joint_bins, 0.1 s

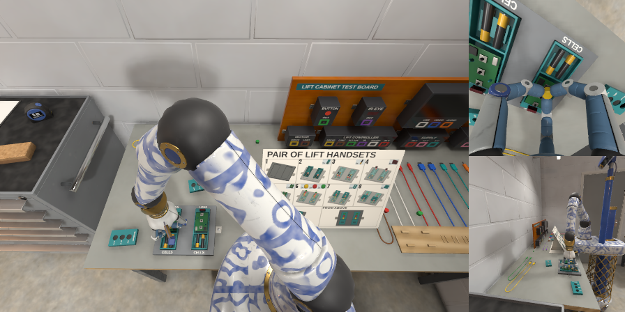R joints -52 42 11 114 -17 25 -13, 255 370 37, -1 1 -100, 2 100 1, 12, tips 0 -13 132, 13 7 132, -12 7 132. Torso joints 580. Base. Camera 12 151 794, 58 0 -82, 0 -100 0

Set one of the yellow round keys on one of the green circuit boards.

128 129 128 128 128 127 128 0 128 128 128 128 128 128 128 128 128 128 128 128 128
